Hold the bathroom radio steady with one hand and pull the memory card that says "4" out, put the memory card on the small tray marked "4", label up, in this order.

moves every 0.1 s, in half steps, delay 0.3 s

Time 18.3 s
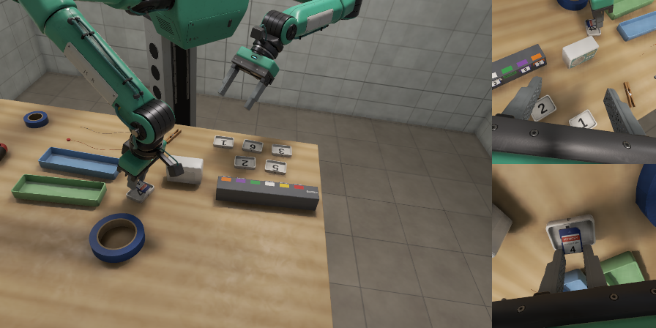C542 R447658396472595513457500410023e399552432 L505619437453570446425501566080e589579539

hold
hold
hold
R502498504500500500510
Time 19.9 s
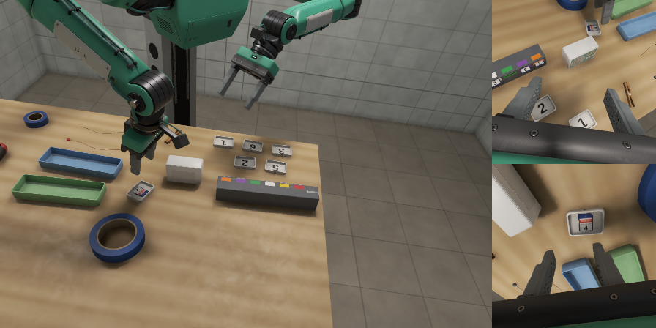C542 R454645400484598510465504406047e391549436 L505619437453570446425501566080e589579539

R551498527493482474500
R551500527491482475506
R546500527492484477500
R540498524493486479503
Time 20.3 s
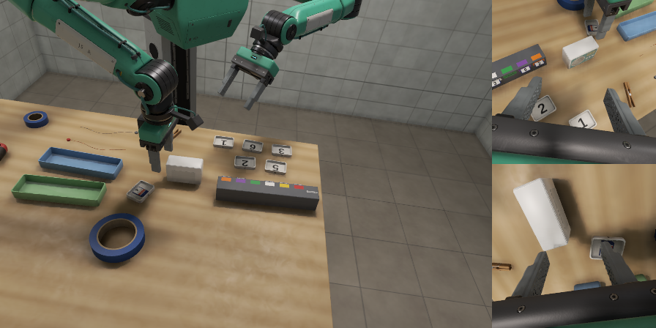C542 R465645405502600505479505402065e386552438 L505619437453570446425501566080e589579539

R530498518494490485500
R520498512495494491500
R511496508497496495500
hold
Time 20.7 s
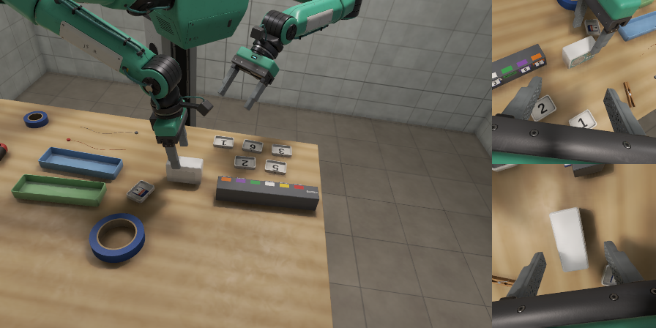C542 R475646410518598500492501400074e383555438 L505619437453570446425501566080e589579539

hold
hold
R499514503500502500493
R501530502500502500482
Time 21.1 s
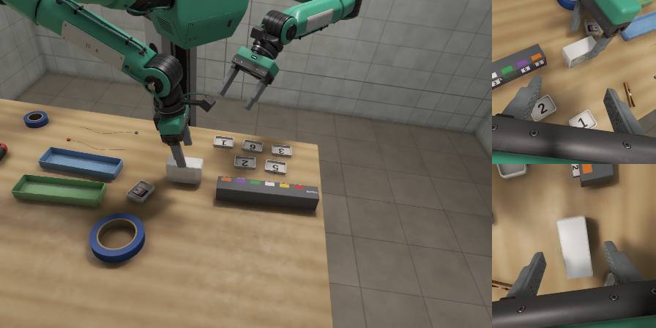C542 R477646411521598499494500400074e383556438 L505619437453570446425501566080e589579539

R501540502
R501538502500500500495
R499528503
R499516503
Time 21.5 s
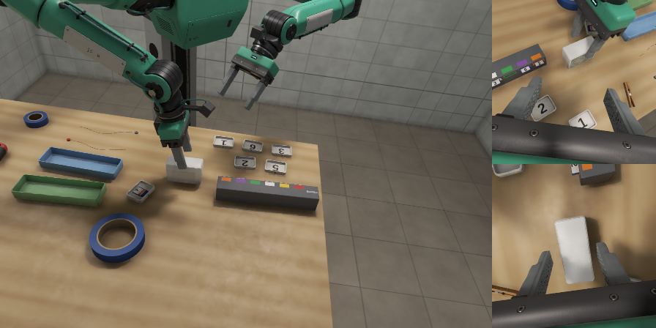C542 R477650411521598499493501400056e384556437 L505619437453570446425501566080e589579539

R500506504
hold
R499498503
R499498503500500500482
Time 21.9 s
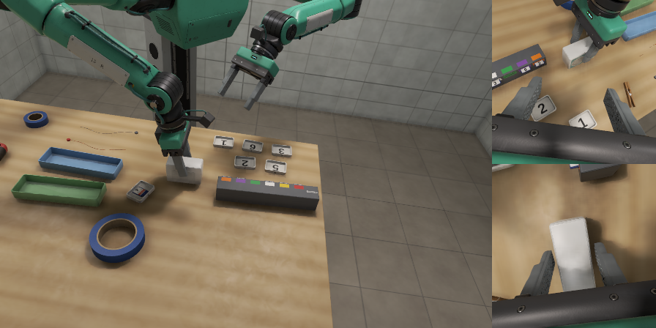C542 R477656411521598499493501400051e387557435 L505619437453570446425501566080e589579539

hold
hold
hold
hold
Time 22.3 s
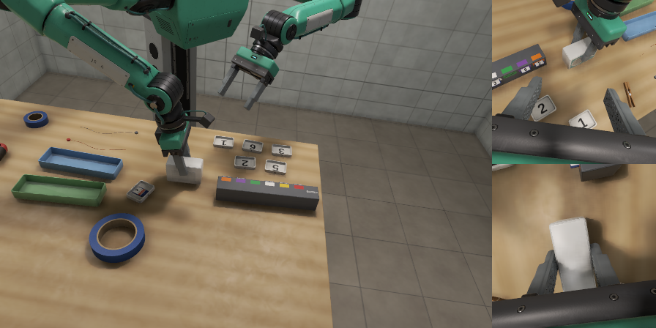C542 R477656411521598499493501400039e387557435 L505619437453570446425501566080e589579539

R499498503500500500492
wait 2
R499478503500502500500
R501458497500508500500
R503448471498526501500
R504452441499544503500
R509468420502554504500
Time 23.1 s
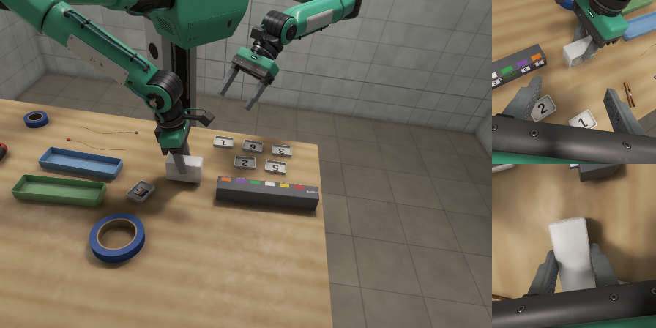C542 R477654410521598499491501400039e386557436 L505620437453570446425501566080e589579539

R511486415501558502500
R510500413498560501500
R506506415497558499500
R507518428497552499500
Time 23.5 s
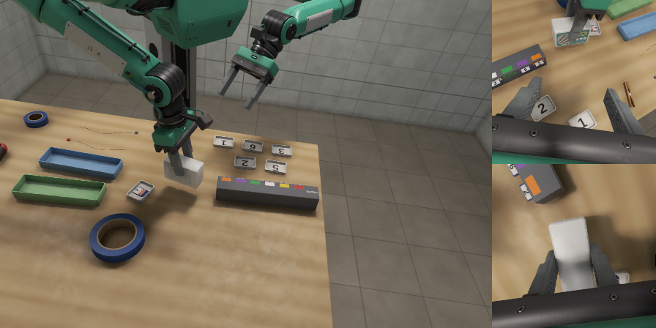C542 R478646397517598493459501409039e390552436 L505619437453570446425501566080e589579539

R505532445497542499500
R503538471497524499500
R499534494499510498500
R497520504
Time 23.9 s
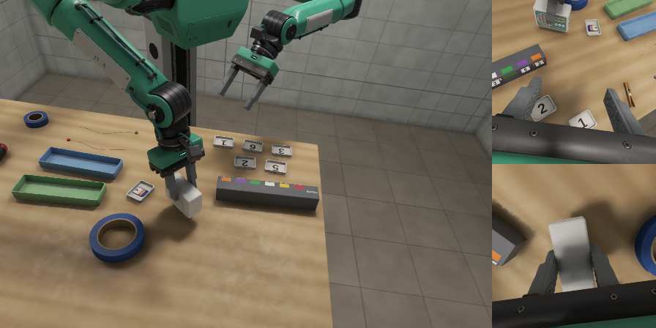C542 R479649379513598486426500433039e402550432 L505619437453570446425501566080e589579539

R498510505
hold
hold
hold
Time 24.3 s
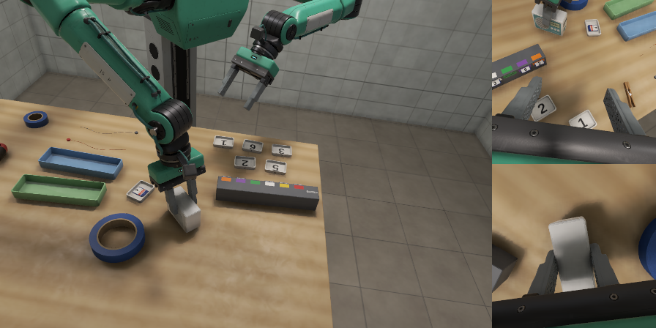C542 R479656377513598484421501439039e406552430 L505619437453570446425501566080e589579539

R499500503500500500500
hold
hold
R499500503501500502516
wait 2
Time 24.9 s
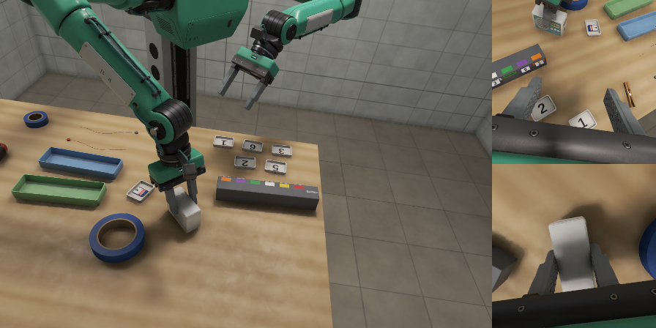C542 R480656377513598484421500439039e406552430 L505619437453570446425501566080e589579539

hold
R500494504499500498504
R500482504
R499466503500500500510
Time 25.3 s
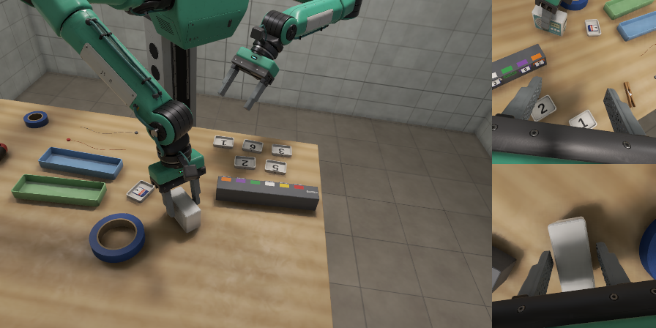C542 R479657377512598484421500439055e407552430 L505620437453570446425501566080e589579539

R499442503
R499426503500500500507
R499424503
R499432503500500500503
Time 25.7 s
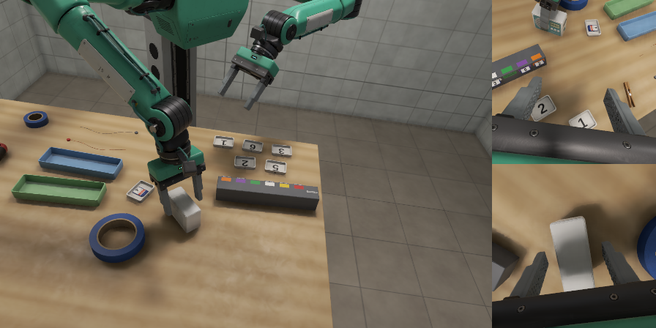C542 R479653377513598484421500439069e405551431 L505619437453570446425501566080e589579539

R499450503
R499466503
R501482502
hold
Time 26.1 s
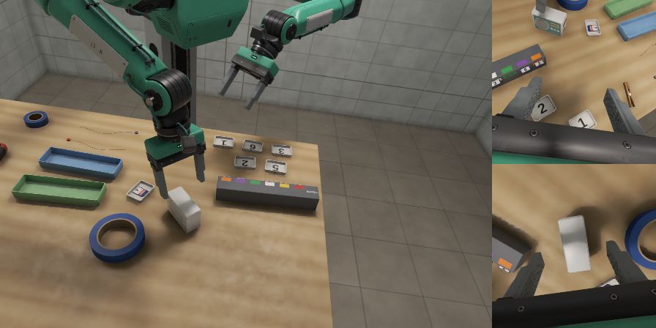C542 R479637377513598484421501439079e400546434 L505619437453570446425501566080e589579539

hold
hold
hold
hold
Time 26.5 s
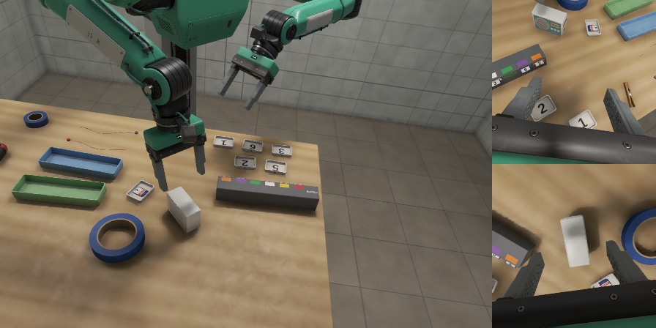C542 R480634377513598484421501439079e400545435 L505619437453570446425501566080e589579539

hold
hold
hold
hold
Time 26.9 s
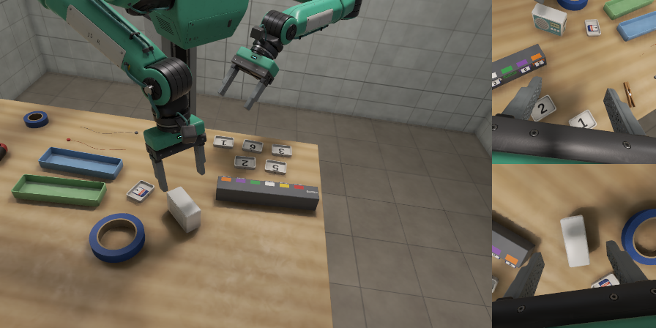C542 R480634377513598484421501439079e400545435 L505619437453570446425501566080e589579539

hold
hold
hold
hold
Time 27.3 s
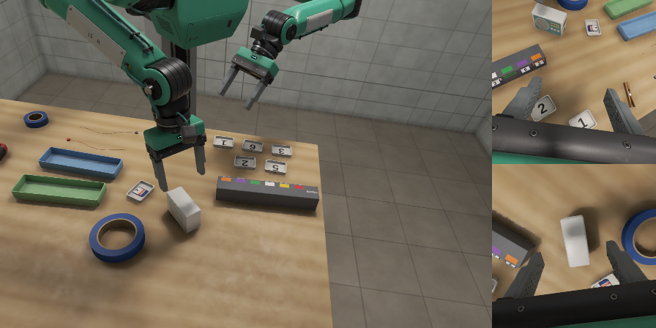C542 R480634377513598484421501439079e400545435 L505619437453570446425501566080e589579539

done
